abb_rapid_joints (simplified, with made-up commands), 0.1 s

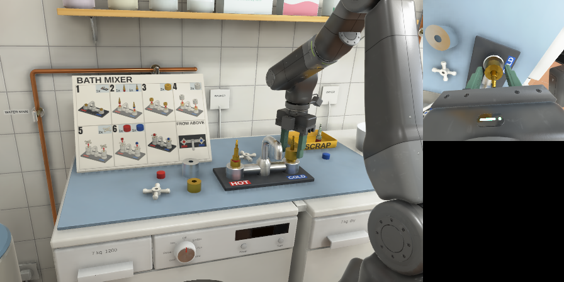R joints 34 33 87 0 61 -110, 422 -323 86, 0 0 -100, -97 25 0, 50. Torso joints 410. Base. Camera 71 589 471, 54 -76 -36, -81 -59 3
MoveAbsJ [33.9,32.6,86.6,-0.1,60.9,-109.5], v10, fine, tool0;
g_MoveTo 50.1;
Set_torso [409.9];
Set_base [0.0,0.0,0.0];

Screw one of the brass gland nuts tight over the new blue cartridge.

MoveAbsJ [34.0,32.6,86.7,-0.1,60.9,-119.8], v20, fine, tool0;
Set_base [-0.1,0.2,0.0];
